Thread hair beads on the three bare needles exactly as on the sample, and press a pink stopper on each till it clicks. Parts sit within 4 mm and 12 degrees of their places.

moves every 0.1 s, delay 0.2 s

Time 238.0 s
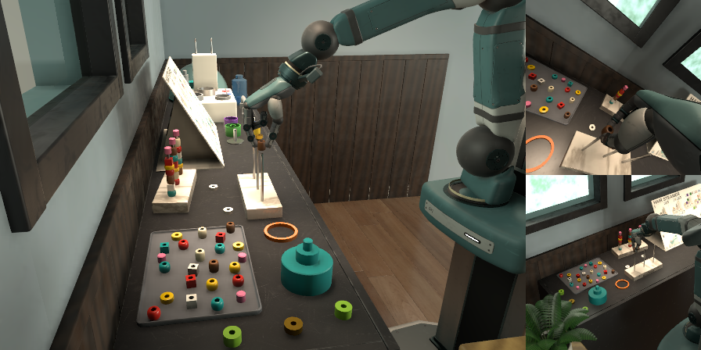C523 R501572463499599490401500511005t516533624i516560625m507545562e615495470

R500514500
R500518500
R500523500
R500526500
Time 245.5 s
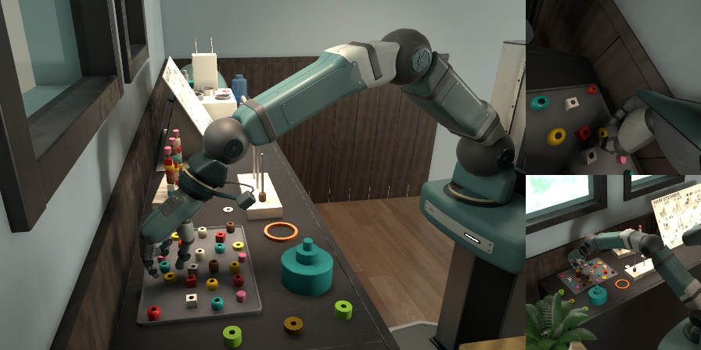C523 R461607398493599511417500445014t515526625i516567625m507543574e564526445

R500505500
hold
R500500500t500501500
Rt500507499i500496500
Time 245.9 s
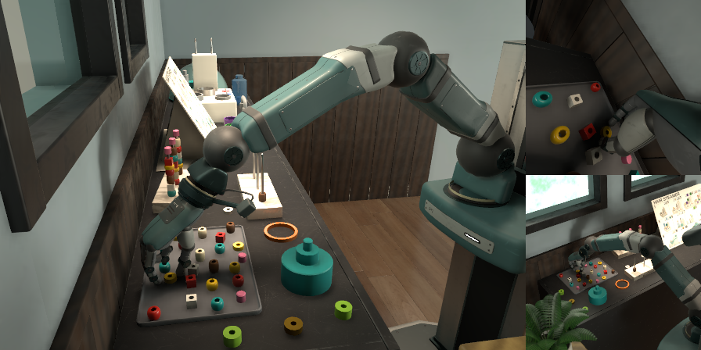C523 R461610398493599511417500445014t515526625i516567625m507543574e563527444

hold
R500500500500499501500t500506500i500495500
Rt500504500i500495500
R500500500500500500500t501500500i500498500
Rt501504498i501495498m500500499
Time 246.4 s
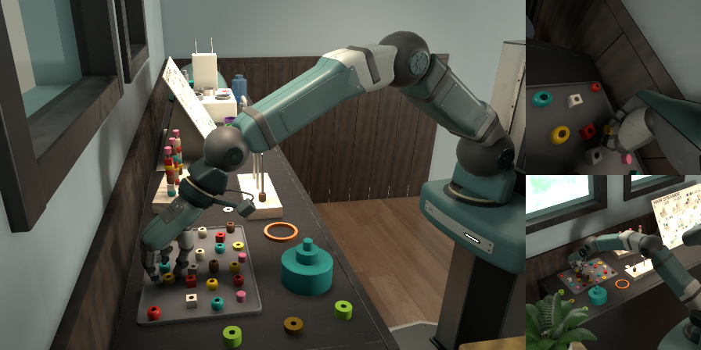C523 R461610398492599511417500445007t515532624i515564626m507543574e563527444

Rt501508497i501491497m500500497
Rt500510497i501491497
R500498500i501491497m500500497
R500489501m500500497
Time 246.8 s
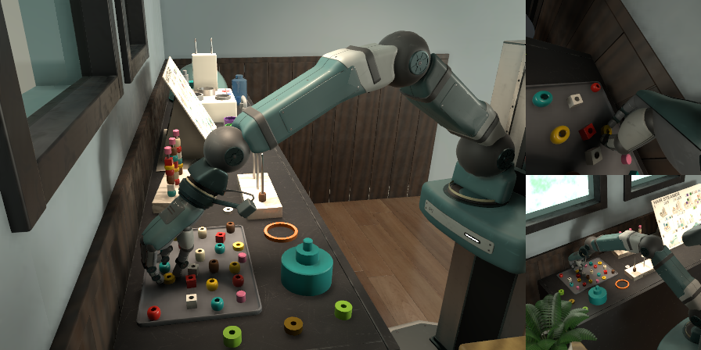C523 R461610398492599512417500445006t515532624i516562625m507544573e563527444

R502479503t501510497m500500497
R508473513500501500500m500500497
R515471525500503500500
R520471534500504500500m500500497
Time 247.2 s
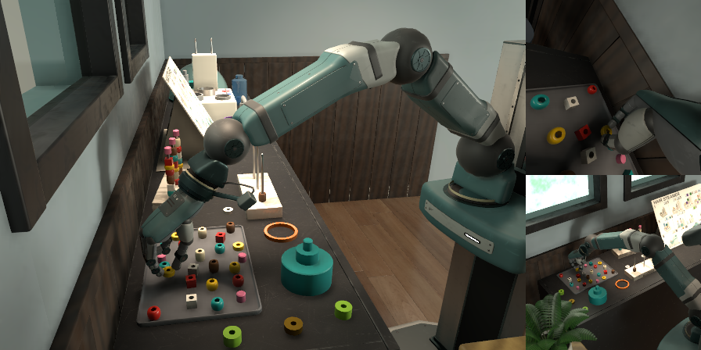C523 R461605399492599512417500445005t515532624i515561625m507544569e565525445

R523471538500505499500
R524472539500505499500m500500497
R524472541500505499500
R524472541501505499500
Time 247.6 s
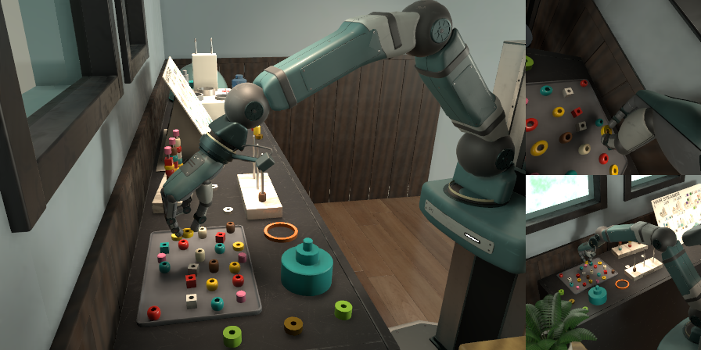C523 R470593412492599512414499449005t515533624i515561625m507544566e576513453

R524473541500506499500m500501499
R524474542500507500500
R524475543500507499500
R525478544501507499500
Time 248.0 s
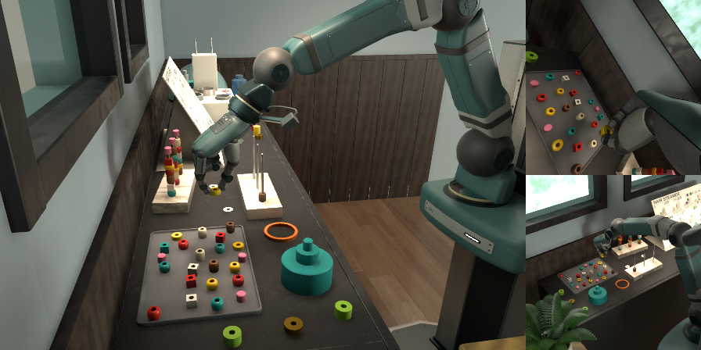C523 R480581429493599512410499457005t515533624i515562625m507544564e590503461

R526483545501507499500
R526490546500508499500
R524496544500509499500
R518503534500507500500
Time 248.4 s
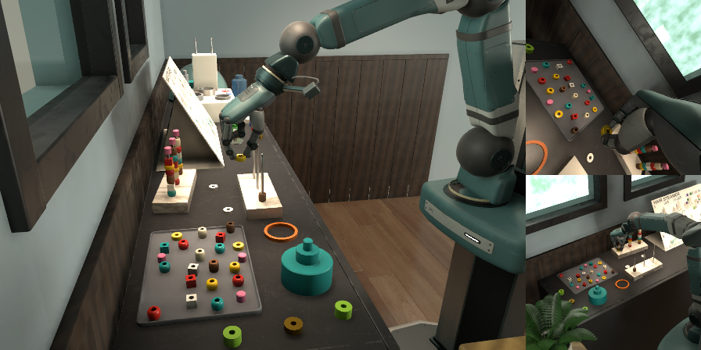C523 R492571447495599513406499467006t515533624i515562625m507545563e605497467

R511507523501504500500
R505506513501502499500
hold
hold
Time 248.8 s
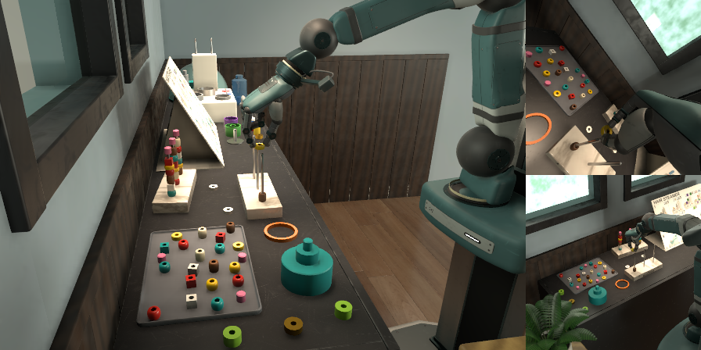C523 R500572461496599513403499476006t515533624i515562625m507545563e614495470

hold
hold
hold
R501503500
R501506500
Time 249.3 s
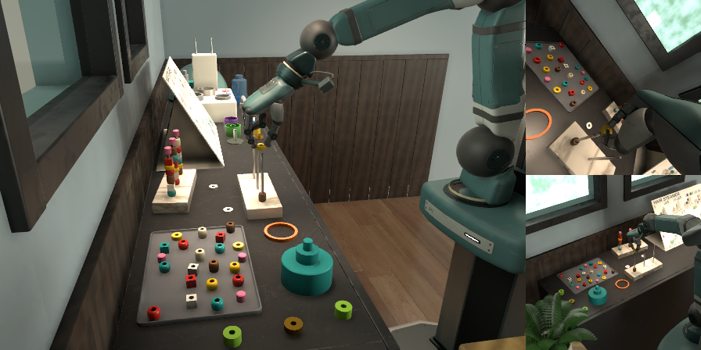C523 R500572463497599514403500477006t515533624i515562625m507545563e614495470

R501509500
R501510500
R500510500498503500500
R500509500496506499500
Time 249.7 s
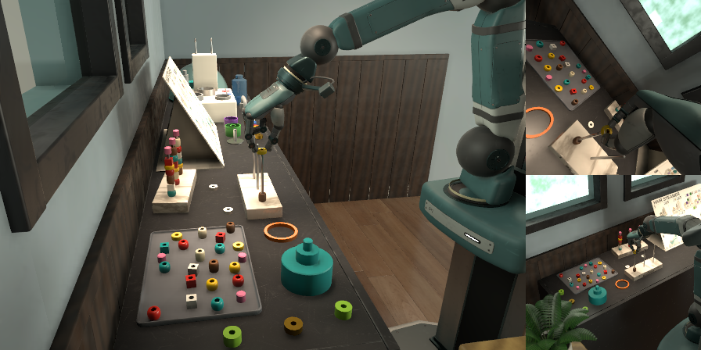C523 R501575463497599514403500477006t515533624i515562625m507545563e614495470

R500509501493510499500
R500508502491513499500
R500507502490514499500
R500508502490514500500
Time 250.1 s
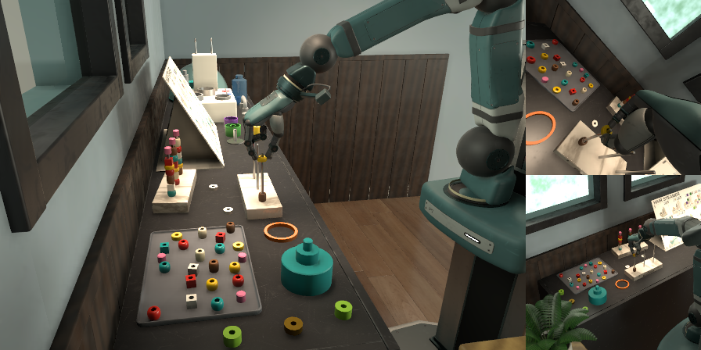C523 R501580462499600506401500488006t515533624i515562625m507545563e612496470

R500510502491512500500
R500513502493510500500
R500520501496506501500
R500527500
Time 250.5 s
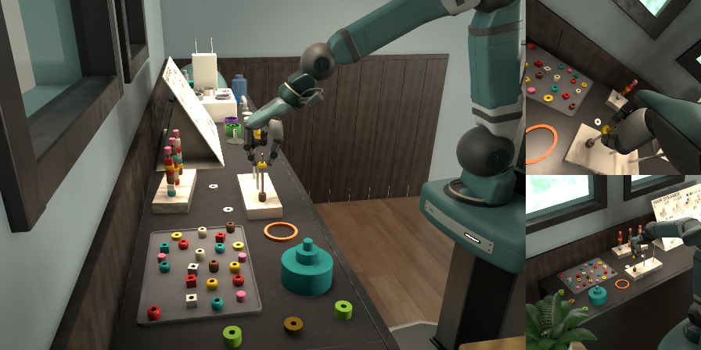C523 R501583463499600492400500508006t515533624i515562625m507545563e611496470

R500527500500500500500
R500523500t502507498i501493498
R500513500t500502500i500498500
R500505500t500499500i500501500
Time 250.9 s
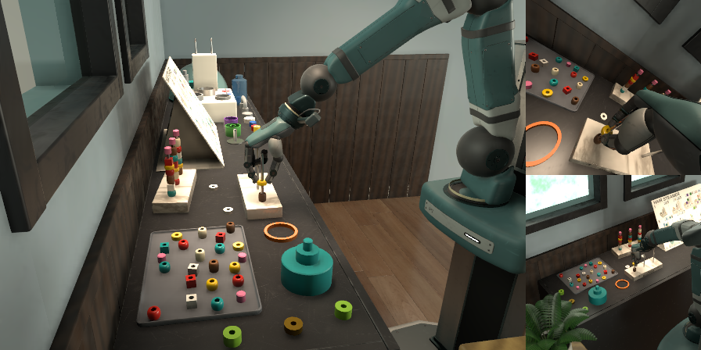C523 R501594463499599490401500512006t514533624i515562625m507545563e607497470

Rt500497500i500503500
Rt500496500i500504500
hold
Rt500497500i500502500m500499504
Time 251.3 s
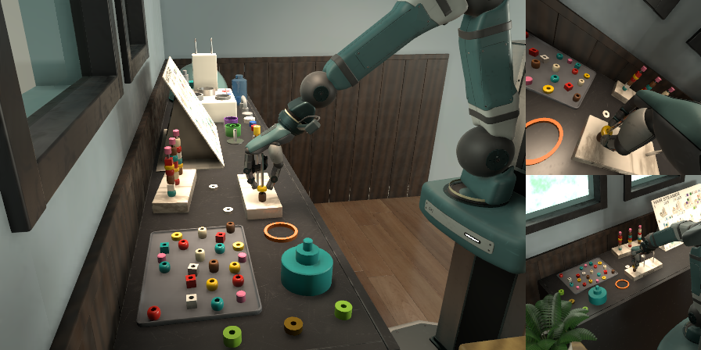C523 R501597463499599490401500511009t514530624i515564625m507545563e605497470

Rt501497500i500502500m500498507
Rm499498507
Rm499500505
Rm500501504
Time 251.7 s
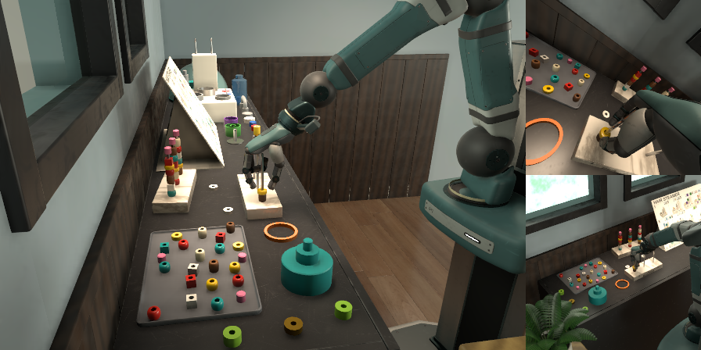C523 R501597463499599490401500511014t515527624i515568625m507543568e605497470

Rm500500502
Rm500500502
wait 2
R500487500m500501501
R500473500
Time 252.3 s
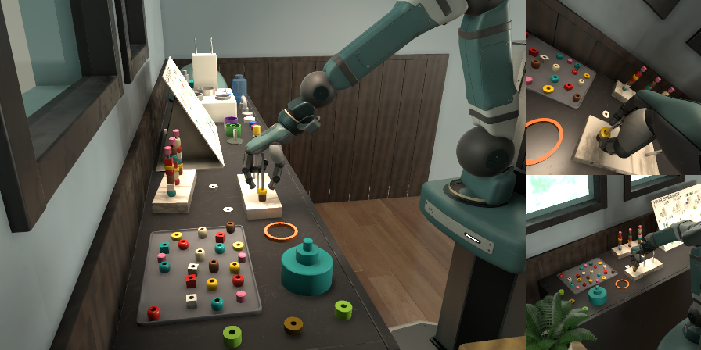C523 R501597463499599490401500511015t515526624i515568625m506543573e605497470

R500463500
R500459499i500499500
R498462492500498500500t500504500i500495499m500500499
R496469482500496500500t500499500i500499500m499500500
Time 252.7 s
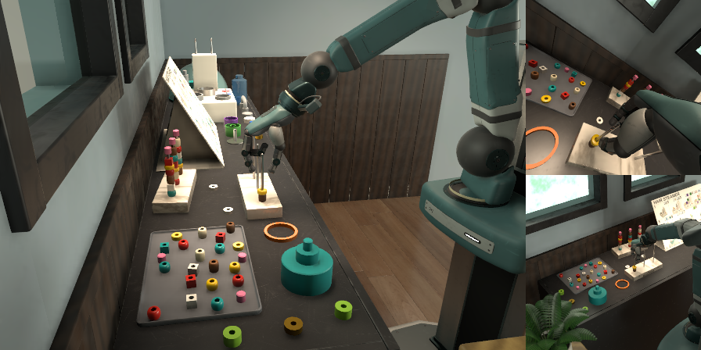C523 R501584463499599490401500511015t515526624i515568625m506544574e610496470

R493488468500493500500t500503499i500496499m500500499
R490506456500490500500t500499500i500501500m500500501
R489514449500489500500
R489517447500490500500t500499501
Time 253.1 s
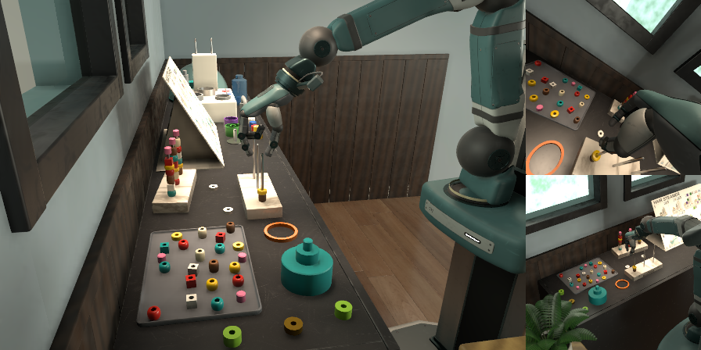C523 R499575453499599490400500503012t515528624i515565625m506544573e613496470

R490517447499490500500
R489517447499490500500
R489517447499491500500
R490518447499491500500
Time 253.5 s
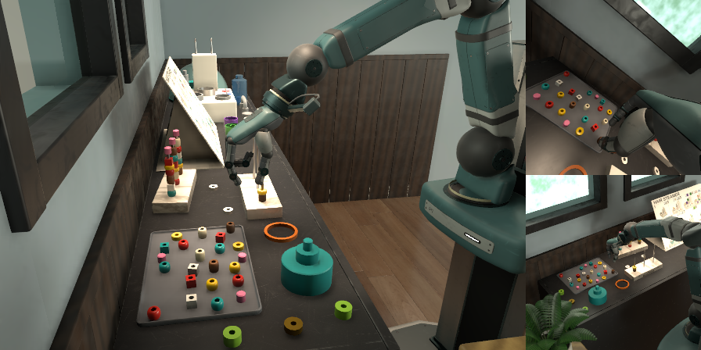C523 R494582431501599490401500488014t515527624i516567625m506543574e602498465

R490518447500491501500
R490517447500492501500
R490517447499492500500
R490518448499493500500
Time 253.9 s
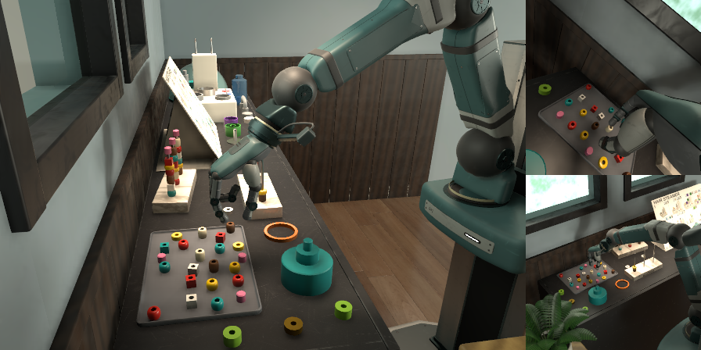C523 R489589409503600491403500474014t515527624i516567625m506544574e591503457

R490518452499493501500
R492519458499494501500
R495520471
R497519484499498500500
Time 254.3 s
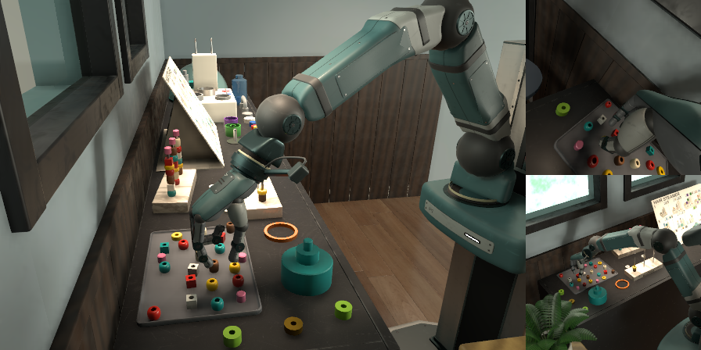C523 R484597387504599491407500464014t515527624i516567625m506544574e581511447

R499511494
R501504498
R501501500500500500500
hold
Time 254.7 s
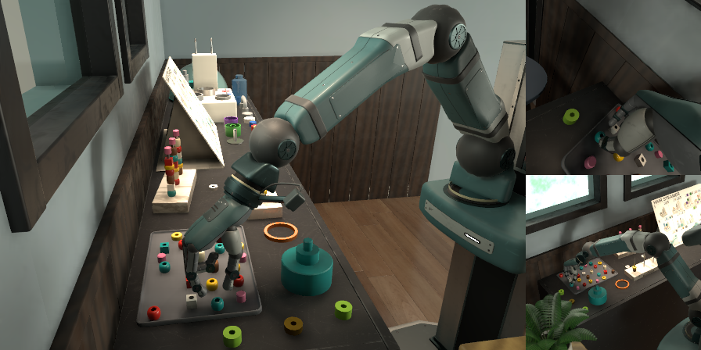C523 R483603381504599490408500462014t515527624i516567625m506544574e576516442

R500501500
R500505500
R500510500
R499511500
R500510500
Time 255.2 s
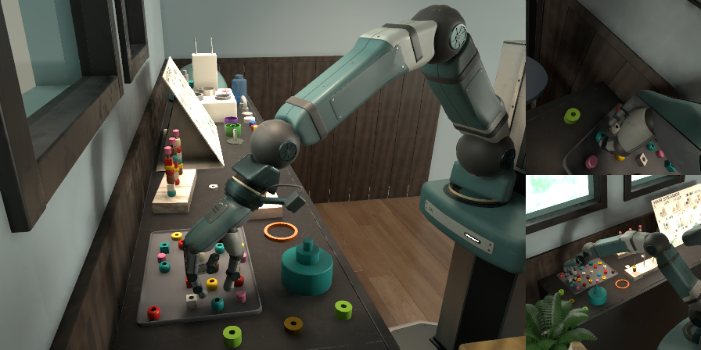C523 R483604381504599490408500461014t515527624i516567625m506544574e576516442

R500508501
R500507500
R500505500
hold
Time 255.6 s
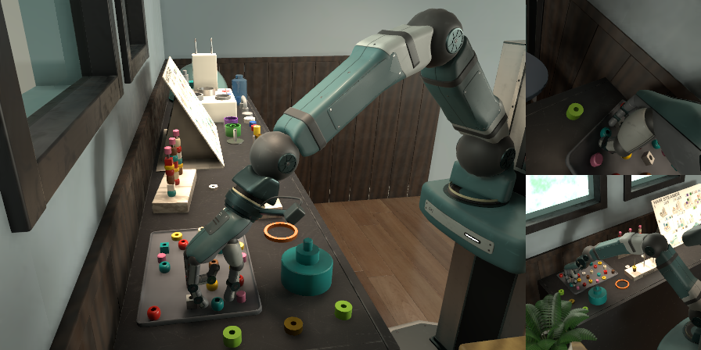C523 R483609381504599491408500462014t515527624i516567625m506544574e575518441

hold
Rt500506500i500497501
hold
Rt500505500i500495500
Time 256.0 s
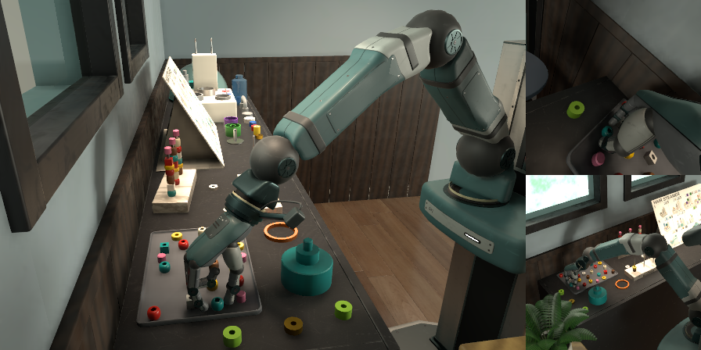C523 R483610381504599490408500462013t515527625i516567625m506544574e574518441

Rt500505500i500493500
Rt500503499i500495499
Rt500507498i501493498m500500498
Rt501511496i502489496m500500497
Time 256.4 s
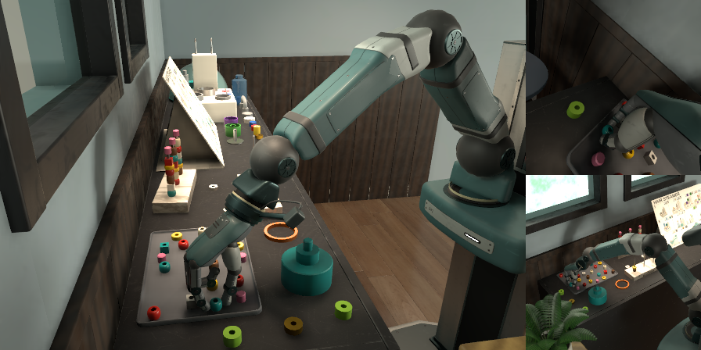C523 R483610381504599490408500462007t515532625i515563627m506544574e574518441

Rm500500497
R500498500t501512497i502489497m500500497
R500490501t501509498i501492498m500500497
R501481503t500506499i500495499m500500497
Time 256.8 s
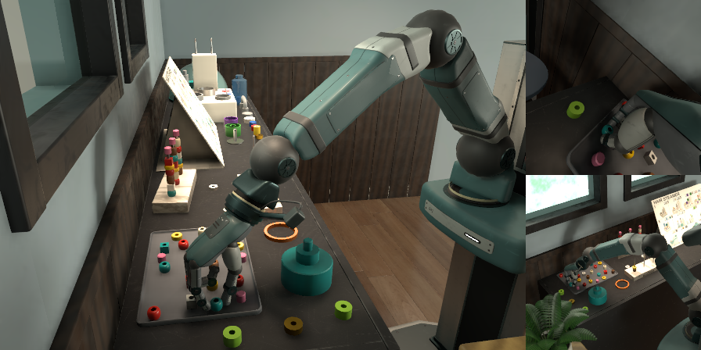C523 R483610381504599490408500462006t515532624i516562626m506544572e574518441

R503476515500502500500m500500497
R506476528500504500500i501494498m500500497
R508478539500505500500
R509480544500506500500
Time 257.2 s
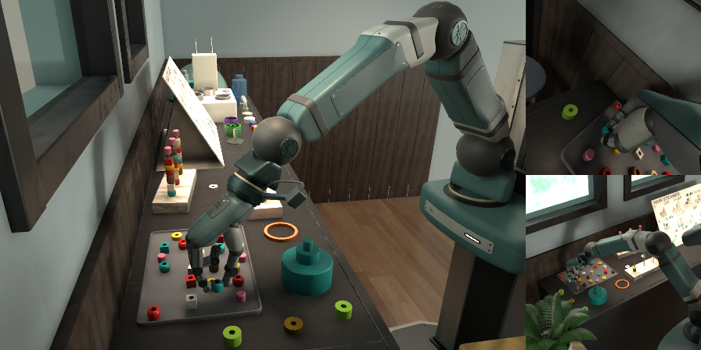C523 R484602386504599490407500463006t515532625i515563626m506544568e577515443

R509481546500507500500t502507498i501493498
R509481547500507500500t502509498i501492498
R509481548500507499500t502510497i501491498m500501498
R510481548501508499500t501511497i501490497
